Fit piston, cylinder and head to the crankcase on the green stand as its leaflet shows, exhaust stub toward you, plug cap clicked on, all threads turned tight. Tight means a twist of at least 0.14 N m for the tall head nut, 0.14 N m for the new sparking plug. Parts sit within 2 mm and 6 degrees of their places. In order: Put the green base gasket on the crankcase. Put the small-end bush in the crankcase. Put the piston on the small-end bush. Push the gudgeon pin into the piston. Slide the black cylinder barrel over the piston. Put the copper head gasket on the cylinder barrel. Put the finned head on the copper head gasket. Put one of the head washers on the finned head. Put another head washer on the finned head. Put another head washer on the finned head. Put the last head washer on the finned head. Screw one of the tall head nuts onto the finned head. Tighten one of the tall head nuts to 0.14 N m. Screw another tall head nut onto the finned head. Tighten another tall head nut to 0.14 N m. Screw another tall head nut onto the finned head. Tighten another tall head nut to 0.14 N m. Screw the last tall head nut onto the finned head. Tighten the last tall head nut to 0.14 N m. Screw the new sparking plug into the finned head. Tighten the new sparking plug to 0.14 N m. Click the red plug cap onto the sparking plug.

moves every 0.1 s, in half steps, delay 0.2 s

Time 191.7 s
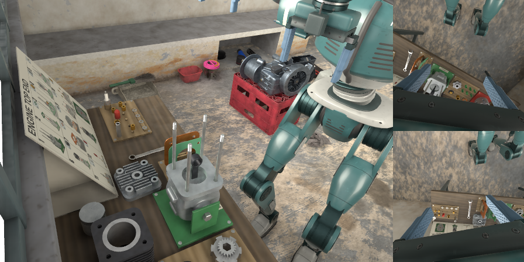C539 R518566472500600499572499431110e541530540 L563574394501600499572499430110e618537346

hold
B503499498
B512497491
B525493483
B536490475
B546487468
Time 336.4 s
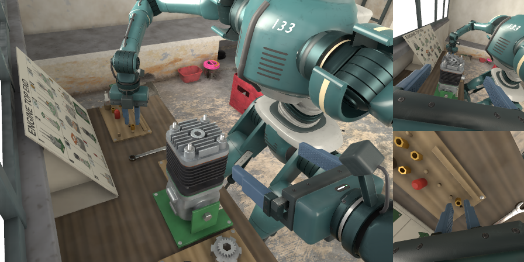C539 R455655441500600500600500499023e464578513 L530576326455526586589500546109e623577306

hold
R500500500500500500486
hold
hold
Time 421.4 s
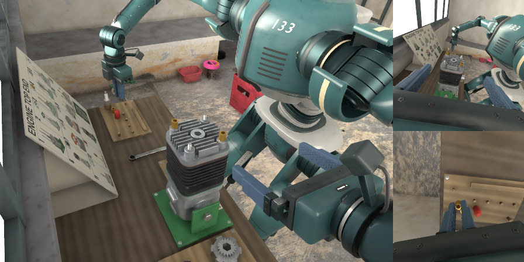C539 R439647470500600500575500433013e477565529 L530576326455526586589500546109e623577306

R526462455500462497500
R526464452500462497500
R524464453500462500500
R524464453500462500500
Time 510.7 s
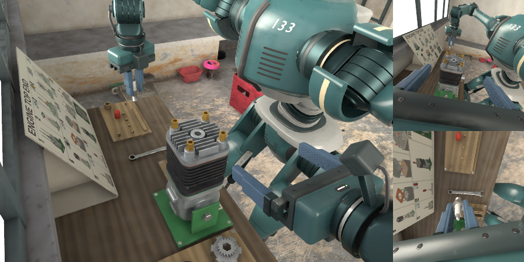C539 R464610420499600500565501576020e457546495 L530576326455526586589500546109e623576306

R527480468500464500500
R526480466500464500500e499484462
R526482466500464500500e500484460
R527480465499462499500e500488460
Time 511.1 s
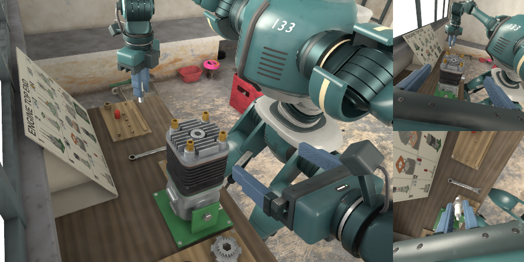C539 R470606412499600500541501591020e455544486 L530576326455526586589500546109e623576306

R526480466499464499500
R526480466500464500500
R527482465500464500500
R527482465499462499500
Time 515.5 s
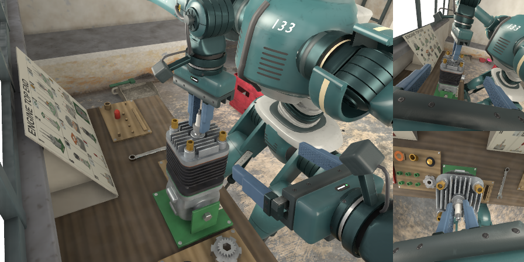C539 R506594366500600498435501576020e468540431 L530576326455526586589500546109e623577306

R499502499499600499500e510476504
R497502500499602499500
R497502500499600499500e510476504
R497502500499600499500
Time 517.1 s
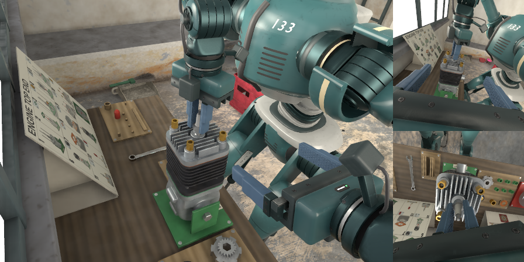C539 R506594365499600498569499428020e483516434 L529576326455526586589500546109e623576306

R501502501500602497500e504496501
R501502501500600497500e497502500
R503502500499600499500e503498500
R503502500499592499500e500500500
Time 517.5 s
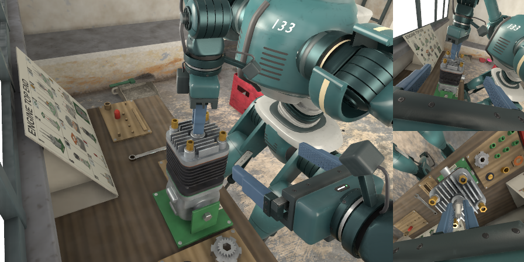C539 R506595365499600498498498400020e487512433 L530576326455526586589500546109e623577306

R501502499499556499500
R501502499499520499500
hold
hold
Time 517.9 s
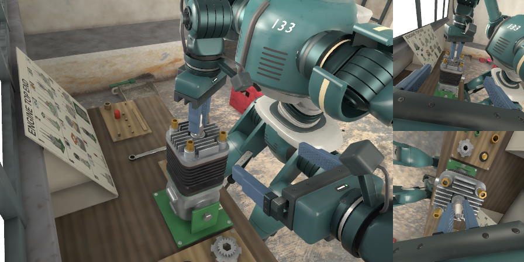C539 R506595365499600498447498415020e487512433 L530576326455526586589500546109e623577306

R501502499499498499511
hold
hold
hold
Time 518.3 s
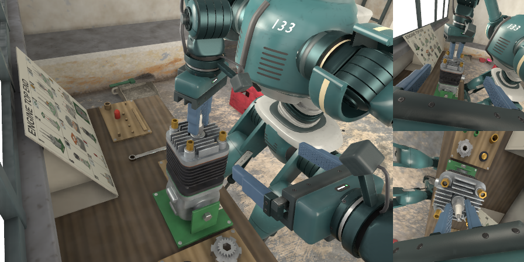C539 R506595365499600498446498416031e487512433 L530576326455526586589500546109e623577306

R500500500500492500500
R500500500500456500500
R500500500500416500500
R500500500500398500500
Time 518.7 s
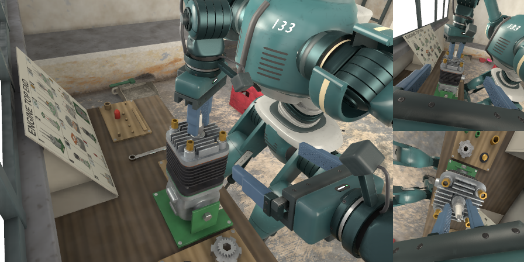C539 R506595365500600498453498412031e487512433 L530576326455526586589500546109e623577306

R500500500500394500500e470532499
R499500499499396501500
R501500499499396501500
R500500500501396501500e479530496
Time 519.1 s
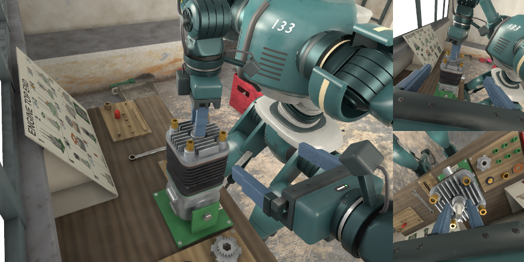C539 R506595365500600498528498404031e479519434 L530576326455526586589500546109e623577306

R500502500501394501500
R501502499500396500500
R500500500500396500500e483526497
R500500500500396503500
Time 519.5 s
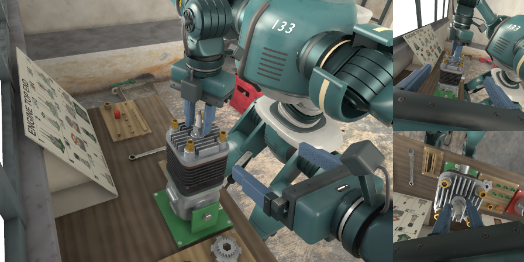C539 R506595365500600498588499453031e474526433 L530576326455526586589500546109e623577306

R501500501500394503500
R500502500500394500500e489526497
R500500500500396500500
R500500500500396503500
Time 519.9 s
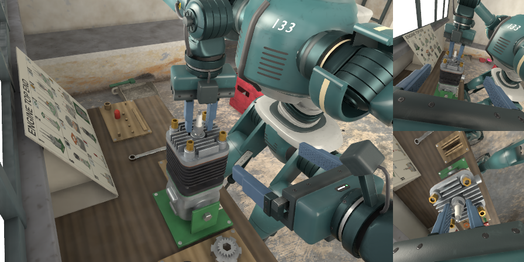C539 R506595365500600498595501531031e470533432 L530576326455526586589500546109e623576306

R500500500500396503500e493524493
R500502500501394501500
R501502501500394500500e493518499
R500500500500396500500
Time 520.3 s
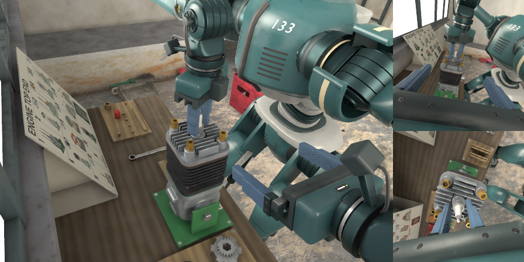C539 R506595365500600498543502590031e468538432 L530576326455526586589500546109e623577306

R500500500500396503500
R500502500500394503500
R503500500501394501500e497516497
R500500500501396501500
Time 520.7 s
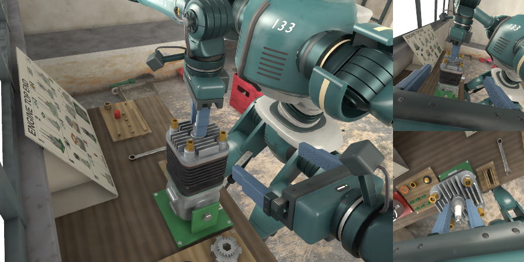C539 R506595365500600498465502594031e467543431 L530576326455526586589500546109e623576306

R500500500500396500500
R500500500500394500500e496516499
R500500500500404500500
R500500500499440501500
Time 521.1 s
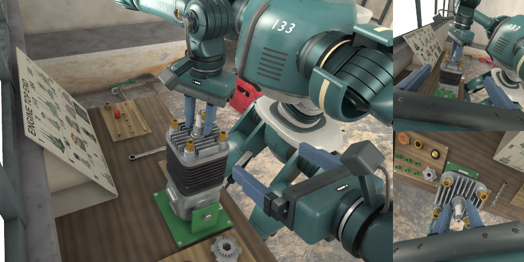C539 R506595365500600498408501540031e466547430 L530576326455526586589500546109e623577306

hold
R500500500500498500500
hold
R501500501500500500484
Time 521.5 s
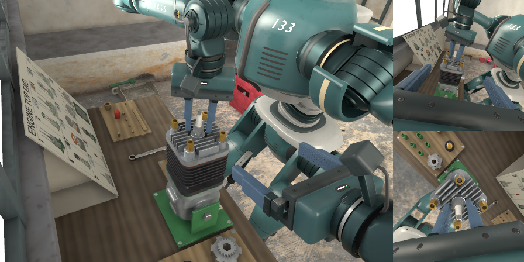C539 R506595365500600497400500504031e465549430 L530576326455526586589500546109e623576306

hold
R500500500
hold
R501500499500524500500
R501500499501568499500e504488499
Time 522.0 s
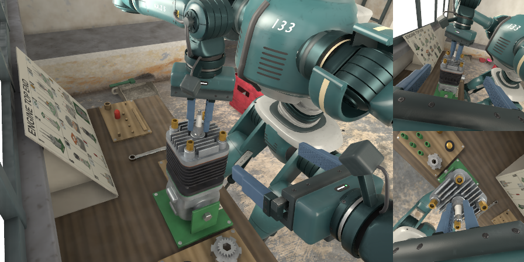C539 R506595366500600497400500504020e465549430 L529576326455526586589500546109e623576306

R501500499500598497500
R500500500499608499500e503482503
R500500500500610497500
R500500500500608497500e504480504
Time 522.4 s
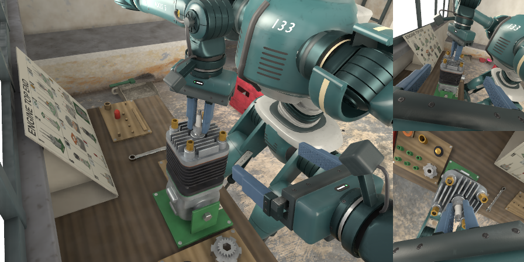C539 R506595366499600498411501546020e466547430 L530576326455526586589500546109e623577306

R499500499499606499500
R499500499499608499500
R499500499499610499500e504480504
R499500499499608499500
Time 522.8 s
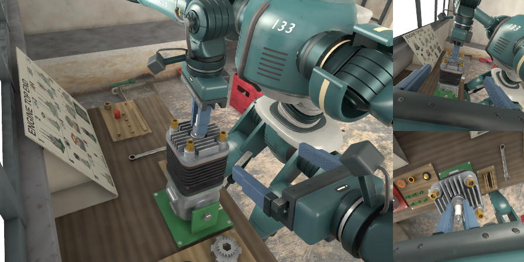C539 R506595365499600499474501596020e467543430 L530576326455526586589500546109e623577306

R500500500499608499500e504478507
R499500501497608497500
R499500501499608499500e507472510
R499500501499608499500
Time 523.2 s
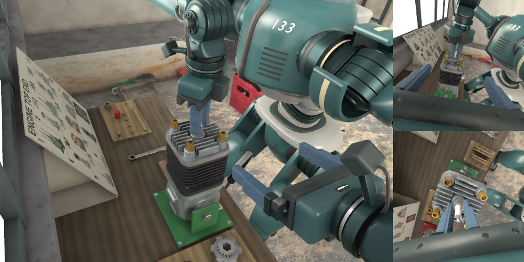C539 R506595365500600499554501584020e468538431 L530576326455526586589500546109e623577306

R499500501499610499500
R499500501499608499500e513470504
R499500501500606500500
R499500501499608499500e517470503
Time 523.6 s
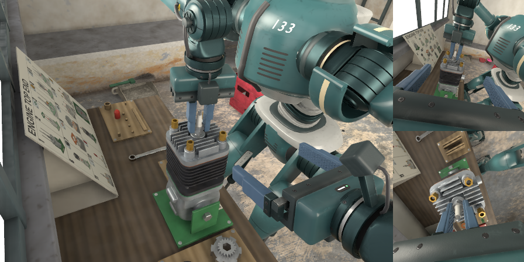C539 R506595365500600498599500516020e470533432 L530576326455526586589500546109e623577306

R499500501499608499500
R500500500499608499500e521468504
R500500500499610499500
R500500500499608499500e524468504
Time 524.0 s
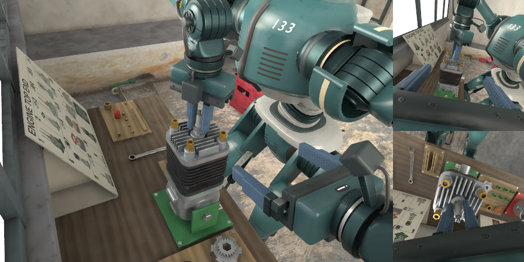C539 R506595365500600498579499439020e474526433 L530576326455526586589500546109e623577306

R500500500499608499500
R500500500499608499500e528466503
R500500500499608499500
R500500500499608499500e535468502
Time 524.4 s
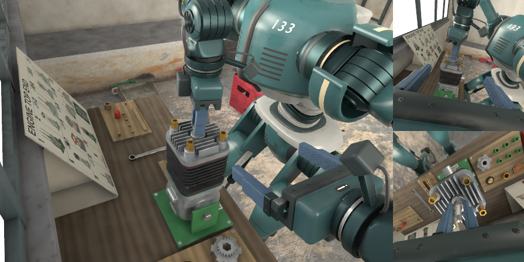C539 R506595365499600498508498400020e480519433 L530576326455526586589500546109e623577306

R500500500499584499500
R500500500499538499500
hold
hold
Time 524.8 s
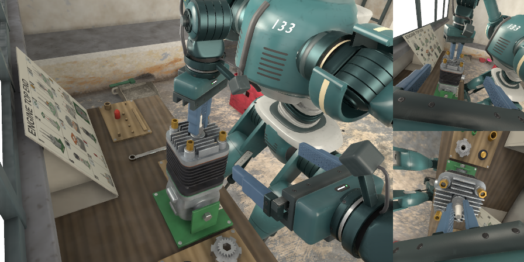C539 R506595365499600498438498422020e487513433 L530576326455526586589500546109e623577306

R499500499499500499511
hold
R500500500
hold
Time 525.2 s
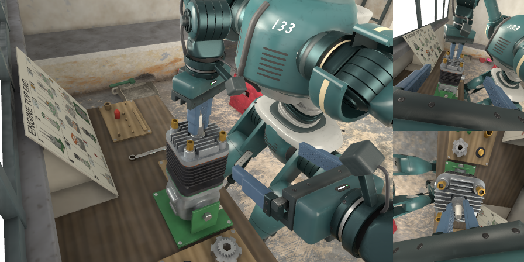C539 R506595365500600498435498424025e487512433 L530576326455526586589500546109e623577306

R500500500500492500500
R500500500500456500500
R500500500499416501500e473522499
R500500500499398501500
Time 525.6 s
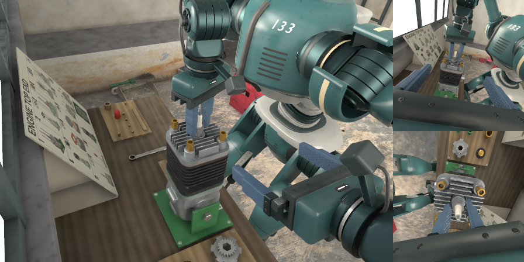C539 R506595365500600498437498423031e486513433 L530576326455526586589500546109e623577306

R501500499501396501500
R500500500501396501500e475530497
R500500500500396500500
R501500501500394500500
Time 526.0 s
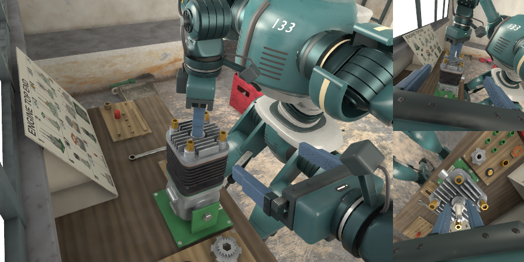C539 R506595365500600498503498400031e479519433 L530576326455526586589500546109e623576306

R500500500499396501500e480528497
R500500500499394501500
R500500500501394501500
R500502500501396501500e486528494
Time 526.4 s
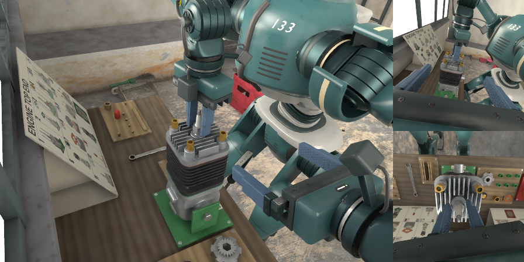C539 R506595365500600497574498433031e474526433 L529576326455526586589500546109e623576306

R501502499501396501500
R500500500500394503500
R500500500499396501500e490522499
R500500500500396500500
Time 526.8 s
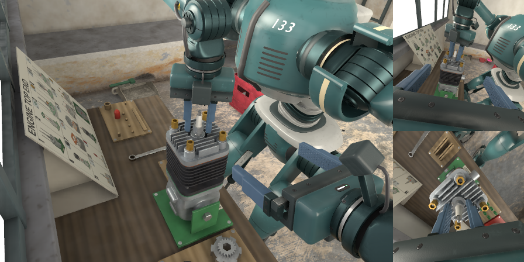C539 R506595365500600498600500507031e470532432 L530576326455526586589500546109e623576306

R501500501501396501500
R500500500501396501500e493522496
R500500500501394501500
R500500500499394501500
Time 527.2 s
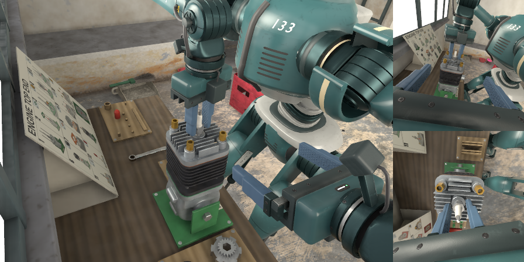C539 R506595365500600498564502576031e468538432 L530576326455526586589500546109e623577306

R501500501500396500500e494516500
R500500500501396501500
R501500499500394503500
R500502500499396501500
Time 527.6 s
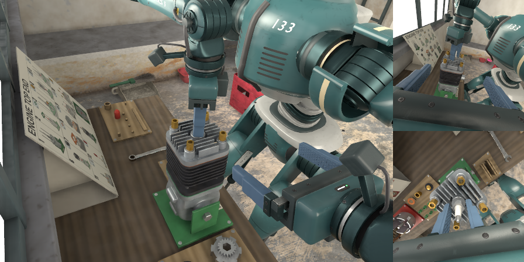C539 R506595365500600498490502599031e467543431 L530576326455526586589500546109e623577306

R501502501500394500500e497514497
R500500500501394501500
R500500500500402503500
R500500500500442500500
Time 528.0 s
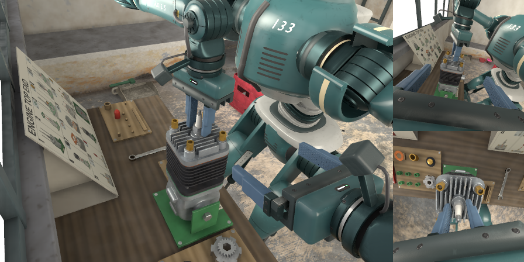C539 R506595365500600498421502561031e466547430 L529576326455526586589500546109e623576306

R500500500500482500500
hold
R500500500500500500500
R500500500500500500484
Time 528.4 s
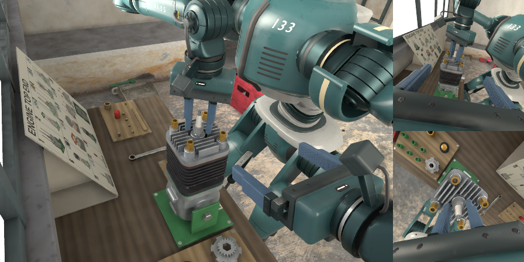C539 R506595365500600498402500519031e466549430 L530576326455526586589500546109e623576306

hold
hold
hold
R501500501500508500500
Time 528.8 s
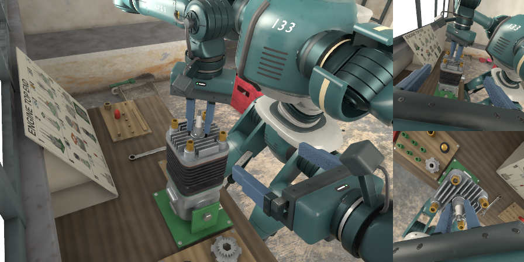C539 R506595365500600498402500519021e466549430 L530576326455526586589500546109e623576306

R501500501500544500500
R500500500500584497500e503484503
R500500500500602497500
R500500500499606499500
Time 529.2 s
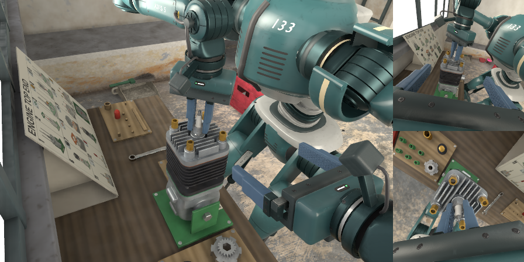C539 R506595365499600498406500533020e466549430 L529576326455526586589500546109e623576306

R500500500499606499500e503478506
R500500500499604499500
R500500500499606499500
R500500500497606497500e503482506
